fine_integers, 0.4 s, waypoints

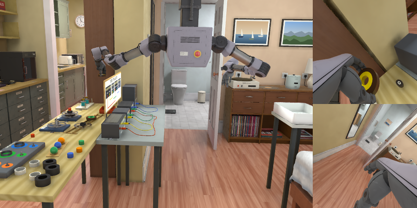R 417 -397 228, 0 0 -100, 100 0 0, 96, tips 15 -12 123, 26 105 124, 5 106 125, -16 106 122, -40 102 103. L 528 669 288, 0 2 -100, -99 16 1, 68, tips 15 -6 124, 24 -89 126, 5 -88 125, -12 -42 56, -28 -39 51. Base. Camera -1835 262 555, 98 -3 -22, -3 -100 2
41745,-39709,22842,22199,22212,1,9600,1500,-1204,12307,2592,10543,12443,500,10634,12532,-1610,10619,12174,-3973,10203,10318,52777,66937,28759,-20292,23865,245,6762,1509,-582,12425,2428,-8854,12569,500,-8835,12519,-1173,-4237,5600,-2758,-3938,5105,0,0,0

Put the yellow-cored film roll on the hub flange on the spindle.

41500,-39577,22717,22208,22218,-11,9600,1499,-1201,12307,2592,10539,12445,500,10631,12533,-1610,10615,12175,-3972,10200,10320,52531,67084,28742,-20297,23866,264,5272,1606,-1991,12363,2338,-8157,12583,500,-8027,12440,-1162,-4241,5593,-2735,-3945,5097,-7360,1458,1060
